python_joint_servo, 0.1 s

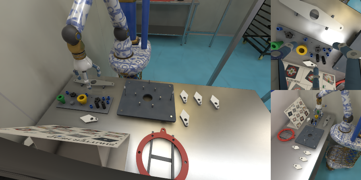R joints 18 17 4 111 -1 53 -97, 456 -101 151, -1 0 -100, 10 99 0, 106, tips 0 -64 147, 51 30 147, -51 30 147. Torso joints 558. Base. Camera 924 245 620, -67 -12 -73, -16 99 -1
arm.servo_j([0.315, 0.292, 0.074, 1.935, -0.025, 0.924, -1.697])
arm.gripper.move(0.106)
arm.move_thumb(0.000, -0.064, 0.147)
arm.move_index(0.051, 0.030, 0.147)
arm.move_middle(-0.051, 0.030, 0.147)
torso.move(0.558)
base.move(0.000, 0.000, 0.000)

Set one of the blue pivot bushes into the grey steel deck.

arm.servo_j([0.233, 0.366, 0.107, 1.937, -0.042, 0.840, -1.618])
arm.gripper.move(0.087)
arm.move_thumb(0.000, -0.057, 0.147)
arm.move_index(0.041, 0.024, 0.147)
arm.move_middle(-0.041, 0.024, 0.147)
